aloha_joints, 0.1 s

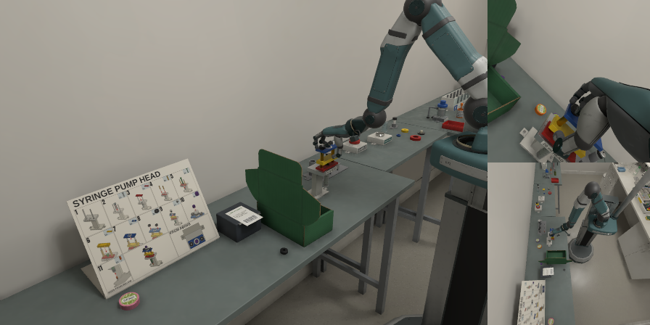R joints 71 31 137 -43 0, 233 -457 228, 10 -29 -95, 31 -90 31, 40, tips 15 9 115, 15 86 117, 7 44 74. Torso joints 778. Base. Camera 1136 545 763, -44 -81 -39, -87 50 -4
[1.239, 0.549, 2.392, -0.759, -0.001, 0.42, 0.015, 0.009, 0.115, 0.015, 0.086, 0.117, 0.007, 0.044, 0.074, 0.778, 0.000, 0.000, 0.000]

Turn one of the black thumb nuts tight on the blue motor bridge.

[1.280, 0.549, 2.392, -0.759, 0.000, 0.42, 0.014, 0.009, 0.116, 0.015, 0.085, 0.116, 0.007, 0.044, 0.074, 0.778, 0.000, 0.000, 0.000]
